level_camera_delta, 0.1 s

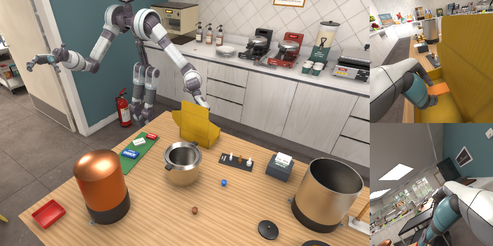R -848 522 1305, 44 27 -86, -79 -34 -51, 119, tips 21 -14 152, 30 130 154, 6 130 155. L 93 868 1247, -21 92 -32, -84 0 55, 17, tips 22 -32 153, 23 -82 155, 9 -56 79. Base. Camera 1000, 0 58 82, 100 0 0

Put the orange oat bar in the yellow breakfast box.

R500500500t500500500i500500500m500500500 L518505482499502501485t501493499i501507499m500500500 B500500500
